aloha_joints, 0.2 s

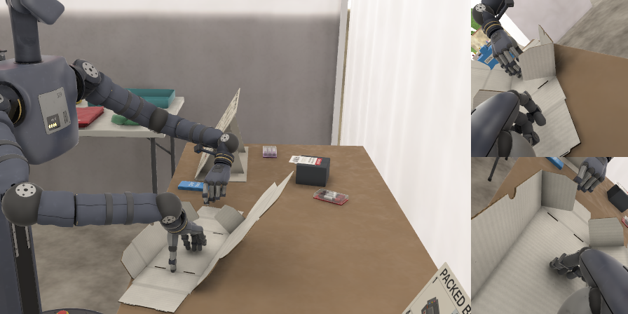R joints 58 37 -71 77 99 -61 -62, 551 -131 796, 1 2 -100, 3 100 2, 96, tips 15 -8 123, 21 106 124, 4 106 125, -13 107 122, -28 104 102. L joints 40 44 -46 76 104 -73 -80, 519 209 796, 0 -20 -98, 2 98 -20, 29, tips 16 -17 107, 16 -77 107, 6 -44 74, -10 -40 66, -21 -39 60. Torso joints 677. Base. Camera 1026 -1304 1516, -26 91 -33, 96 27 1
[0.706, 0.760, -0.809, 1.328, 1.822, -1.277, -1.400, 0.30, 0.016, -0.017, 0.107, 0.016, -0.077, 0.107, 0.006, -0.044, 0.074, -0.010, -0.040, 0.066, -0.021, -0.039, 0.060, 1.004, 0.646, -1.238, 1.336, 1.723, -1.058, -1.088, 1.00, 0.015, -0.008, 0.123, 0.021, 0.106, 0.124, 0.004, 0.106, 0.125, -0.013, 0.107, 0.122, -0.028, 0.104, 0.102, 0.677, 0.000, 0.000, 0.000]

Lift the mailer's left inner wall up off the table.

[0.711, 0.754, -0.811, 1.316, 1.822, -1.281, -1.403, 0.30, 0.016, -0.016, 0.107, 0.016, -0.077, 0.108, 0.006, -0.044, 0.074, -0.010, -0.040, 0.066, -0.021, -0.039, 0.060, 0.999, 0.629, -1.253, 1.306, 1.713, -1.066, -1.098, 1.00, 0.014, -0.008, 0.123, 0.021, 0.106, 0.124, 0.005, 0.110, 0.126, -0.013, 0.107, 0.122, -0.028, 0.104, 0.102, 0.676, 0.000, 0.000, 0.000]
